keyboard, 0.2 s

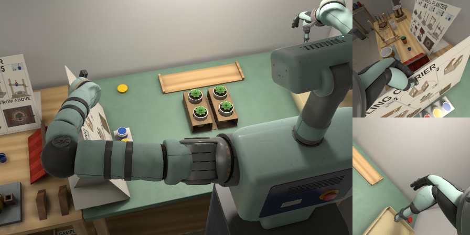R 460 1029 1126, 0 100 0, -29 0 96, 77, tips 13 -6 105, 18 84 106, 3 84 105. L -299 1085 801, 21 87 45, 90 -35 25, 0, tips 13 -34 104, 17 -44 105, 3 -44 105. Base. Camera 1363, 1 81 59, 100 -1 0

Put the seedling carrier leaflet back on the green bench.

L> d3 r12 w1
